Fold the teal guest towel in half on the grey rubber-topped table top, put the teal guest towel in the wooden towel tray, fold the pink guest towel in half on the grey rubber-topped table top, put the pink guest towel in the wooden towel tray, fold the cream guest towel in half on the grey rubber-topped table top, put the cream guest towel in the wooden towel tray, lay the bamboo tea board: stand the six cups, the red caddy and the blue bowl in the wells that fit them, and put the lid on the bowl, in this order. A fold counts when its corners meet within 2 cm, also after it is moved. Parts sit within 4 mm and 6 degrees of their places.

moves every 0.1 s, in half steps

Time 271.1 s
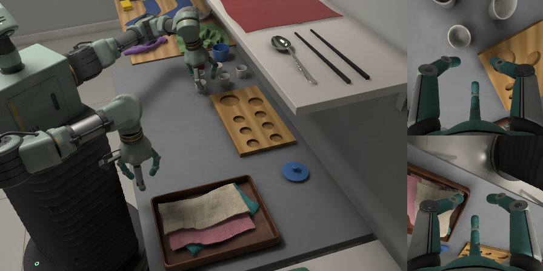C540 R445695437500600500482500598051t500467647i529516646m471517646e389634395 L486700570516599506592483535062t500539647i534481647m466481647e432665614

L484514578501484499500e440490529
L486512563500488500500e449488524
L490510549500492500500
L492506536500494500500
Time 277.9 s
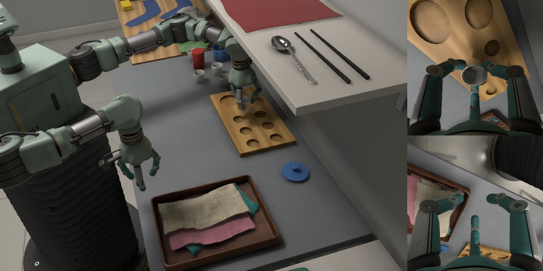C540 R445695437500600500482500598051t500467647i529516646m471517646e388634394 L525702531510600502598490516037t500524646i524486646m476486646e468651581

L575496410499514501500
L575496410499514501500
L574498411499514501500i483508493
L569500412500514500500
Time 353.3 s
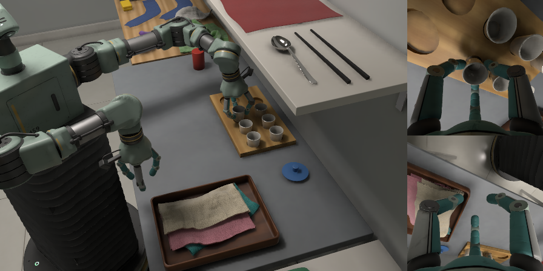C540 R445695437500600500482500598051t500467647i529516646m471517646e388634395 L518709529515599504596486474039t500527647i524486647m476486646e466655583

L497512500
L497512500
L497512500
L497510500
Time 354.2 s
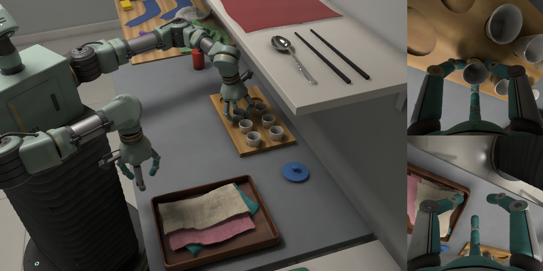C540 R445695437500600500482500598051t500467647i529516646m471517646e389634395 L518712529516599505596486474038t500527647i524487647m476486646e466656583

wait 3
L497494500i492504497m507504497
Lt500498499i497502499m503502499
Lt500501500i501500500m499500500
Lt500502500i502499500m498499500
L497494500t500503500i503498500m497498500
Lt500504500i503498500m497498500
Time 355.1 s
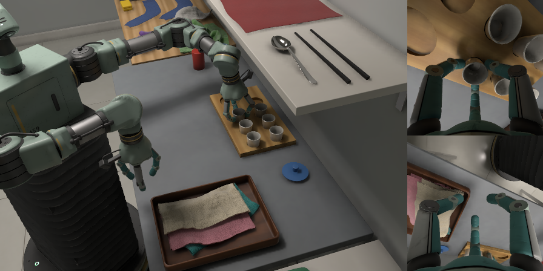C540 R445695437500600500482500598051t500467647i529516646m471517646e388634395 L518712529516599505596486474043t500529647i526486647m474485646e466656583

Lt500509500i507496500m492495500
Li506496500m494497500
hold
Lm498499500
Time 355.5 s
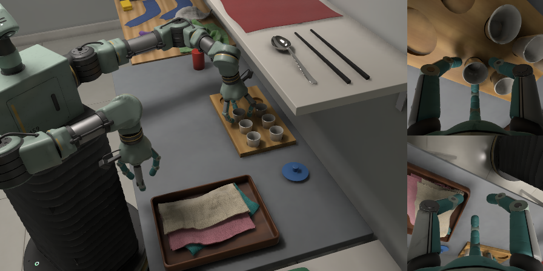C540 R445695437500600500482500598051t500467647i529516646m471517646e388634395 L518712529516599505596486474058t500538647i532482647m468482647e466656583

hold
hold
L497490500t500504500i504498500m496498500
L497482500
L497470500
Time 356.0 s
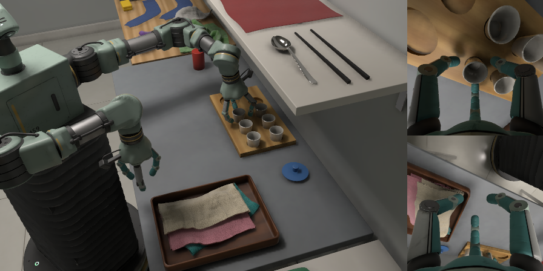C540 R445695437500600500482500598051t500467647i529516646m471517646e388634395 L518711529516599505596486474066t500541647i536480647m465480647e466656583

L497460500
L497446503
L494438508500498500500
L485440529500494500500
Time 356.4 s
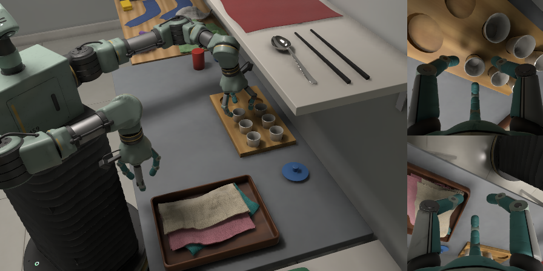C540 R445695437500600500482500598051t500467647i529516646m471517646e388634395 L518703529516599505596486475068t500542647i536479647m464479646e466654583

L476450551499490499500
L466466576497484500500
L459478592496482498500
L455486604497480500500
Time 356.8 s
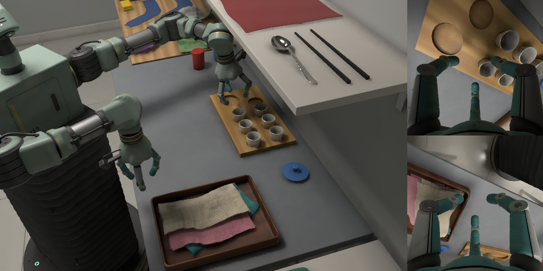C540 R445695437500600500482500598051t500467647i529516646m471517646e388634395 L513698541516599504597485482068t500542647i536479647m464479646e461653590

L454490608497480500500
L452490609497478500500
L454490608496478498500
L452490609497478497500
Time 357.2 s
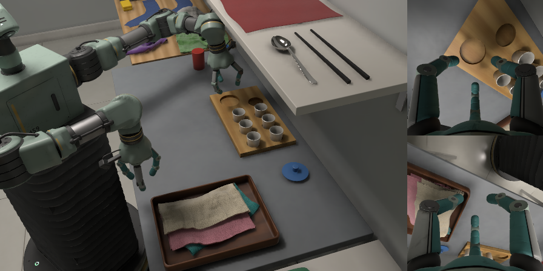C540 R445695437500600500482500598051t500467647i529516646m471517646e388634395 L507697558516599504599484494068t500542647i536479647m464479646e450656602

L452490609497478497500
L452490609499478499500e425518551
L452490609497478500500e426520546
L454488608497480500500e429520541
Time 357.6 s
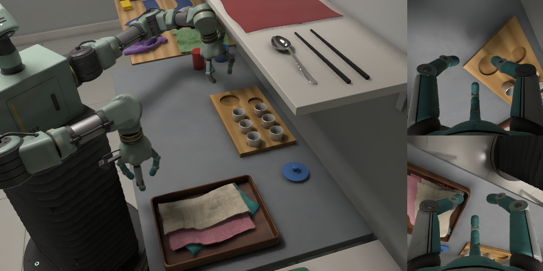C540 R445695437500600500482500598051t500467647i529516646m471517646e388634395 L500696575517599505598483506068t500542647i536479647m464479646e438658612

L454490608497480500500e425516539
L452490609497480500500e424502538
L452490609497478500500e421496535
L454490610497478500500
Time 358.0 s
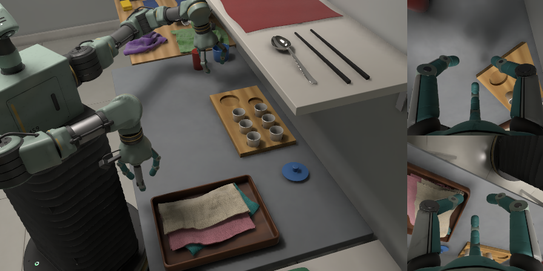C540 R445695437500600500482500598051t500467647i529516646m471517646e388634394 L494695592516599504597483517068t500542647i536479647m464479646e426660618

L455488609497478497500
L455492609497478497500
L454494608499478499500
L454498608500478500500e444500515
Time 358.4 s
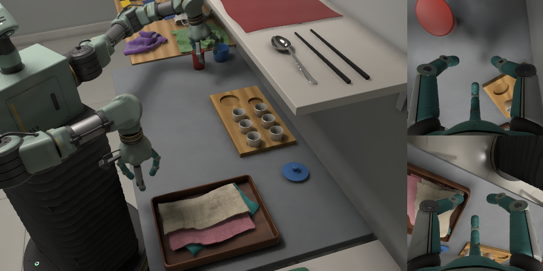C540 R445695437500600500482500598051t500467647i529516646m471517646e389634394 L487694609517599505594483529068t500542647i536479647m464479646e414659622

L455500604500480500500e451504511
L460502594500482500500
L464502583500484500500
L470502569500486500500
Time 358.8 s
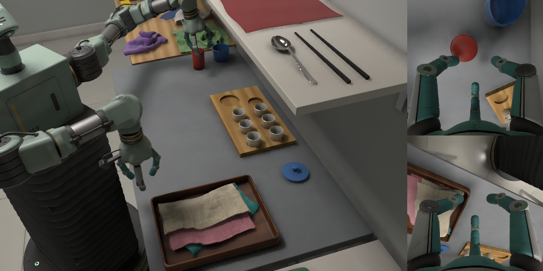C540 R445695437500600500482500598051t500467647i529516646m471517646e388634395 L482695624516599506591483538068t500542647i536479647m464479646e406659624

L474502555501490499500
L480500541501492499500
L485500529
L490498516
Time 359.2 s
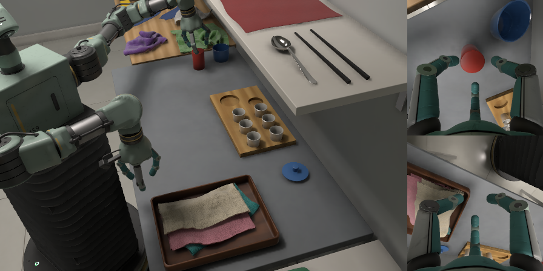C540 R445695437500600500482500598051t500467647i529516646m471517646e389634395 L479695631516598507589483542068t500542647i536479647m464479646e403659625

L494498508500498500500
hold
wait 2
L499500501
L499506501
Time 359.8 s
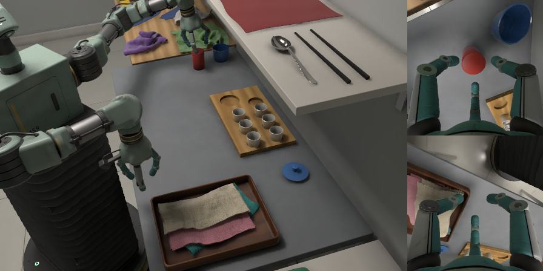C540 R445695437500600500482500598051t500467647i529516646m471517646e389634395 L479696632516599507589483542068t500542647i536479647m464479646e403659625

L500514503
L501522501
L500528503
L499532501e504524499
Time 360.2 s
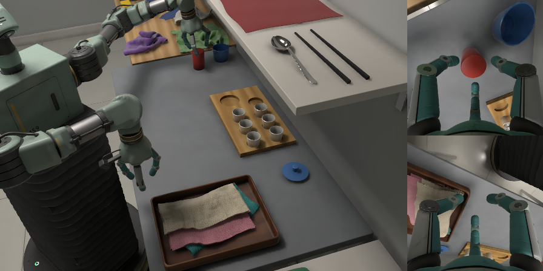C540 R445695437500600500482500598051t500467647i529516646m471517646e389634395 L480699632516599507589483542068t500542647i536479647m464479646e403661625

L497532500e503530497
L497532500e503530497
L499532499e501518499
L499532499
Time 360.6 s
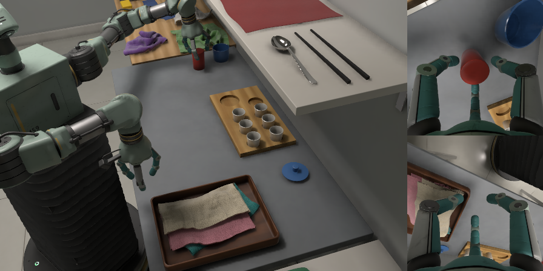C540 R445695437500600500482500598051t500467647i529516646m471517646e389634395 L480704632516599507589483542068t500542647i536479647m464479646e402665625

L497526500
L497518500e500500500
hold
hold
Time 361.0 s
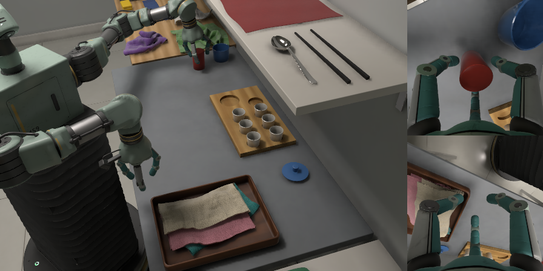C540 R445695437500600500482500598051t500467647i529516646m471517646e388634395 L480708632516598507589483542068t500542647i536479647m464479646e402666625

hold
hold
hold
Lt500494500i495503500m504502500
hold
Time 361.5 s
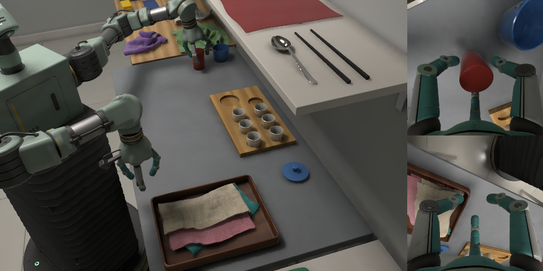C540 R445695437500600500482500598051t500467647i529516646m471517646e389634395 L480709632516599507589483542064t500539647i535480647m465480647e401665625

Lt500494500m504502500
Lt500494500i495503500m504502500
Lt500494500i495503500m504502500
Lt500494500i495503500m504502500
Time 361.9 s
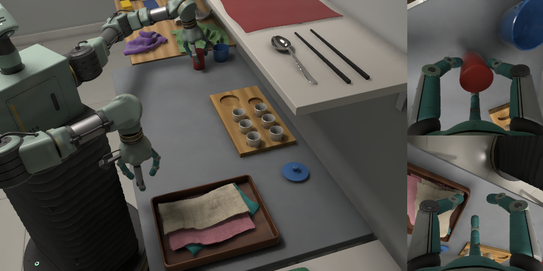C540 R445695437500600500482500598051t500467647i529516646m471517646e389634395 L480708632516599507589483542052t500533647i530483647m470482647e401665625

Lt500499499i499500499m504502500
Li500500499m501501500
Lt500494498i494504498m504502499
Lt500490498i489507497m508505498
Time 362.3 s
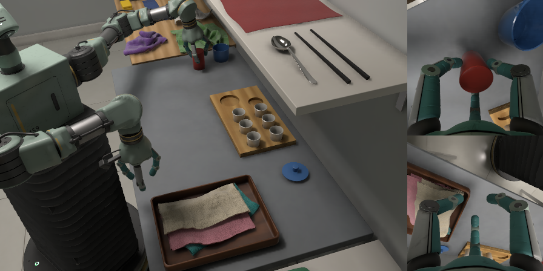C540 R445695437500600500482500598051t500467647i529516646m471517646e389634395 L480709632516599507589483542051t500532647i529483647m471483647e401665625

Lt500488497i486508496m511506496
Lm511507496
Li488508496
hold
Lm511506496
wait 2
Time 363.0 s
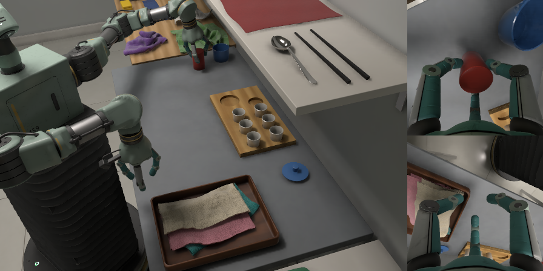C540 R445695437500600500482500598051t500467647i529516646m471517646e389634395 L480709632516599507589483542049t500531647i529483646m471483646e401665625

L497490500
L497482500
L497468500
L497456497
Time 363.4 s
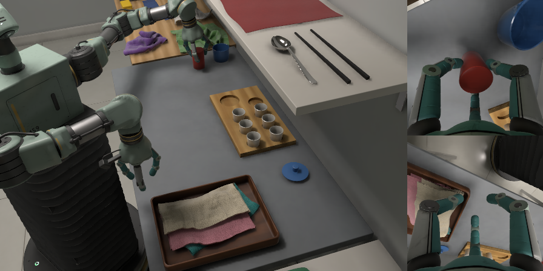C540 R445695437500600500482500598051t500467647i529516646m471517646e388634394 L480707632516598507589483542049t500531647i529483646m471483646e401664625

L503446492500502500500
L511444479500504500500
L528454459500508500500
L543466440500512500500e552484492
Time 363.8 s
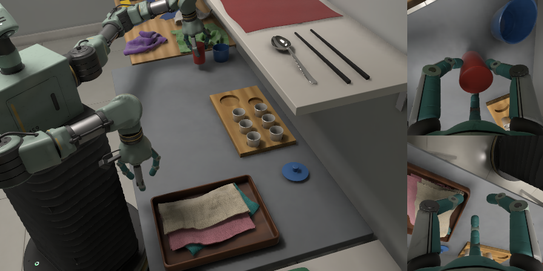C540 R445695437500600500482500598051t500467647i529516646m471517646e388634394 L481699630516599507590483541049t500531647i529483646m471483646e404659625

L556480424500514500500e566494487
L563490415499516501500e573502483
L567494409499518501500
L567496406499518501500
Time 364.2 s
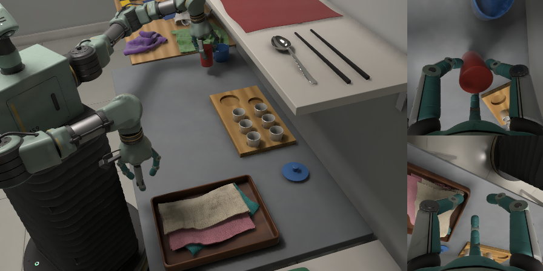C540 R445695437500600500482500598051t500467647i529516646m471517646e389634395 L491697617516599505593483533049t500531647i529483646m471483646e414658622

L567496406500518500500
L567494406499518499500
L567494406499518499500e583498464
L568494408499518499500e586498461
